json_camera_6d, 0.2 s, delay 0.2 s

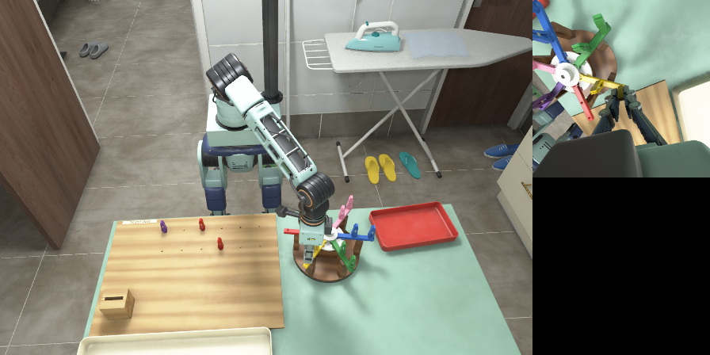R 119 217 1107, 2 67 74, -10 74 -66, 11. Base. Camera 1131, -2 -67 -74
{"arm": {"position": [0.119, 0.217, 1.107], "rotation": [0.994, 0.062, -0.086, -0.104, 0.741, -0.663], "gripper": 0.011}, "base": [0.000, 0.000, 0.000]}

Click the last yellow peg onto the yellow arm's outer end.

{"arm": {"position": [0.118, 0.221, 1.111], "rotation": [0.994, 0.062, -0.085, -0.103, 0.742, -0.663], "gripper": 0.026}, "base": [0.000, 0.000, 0.000]}
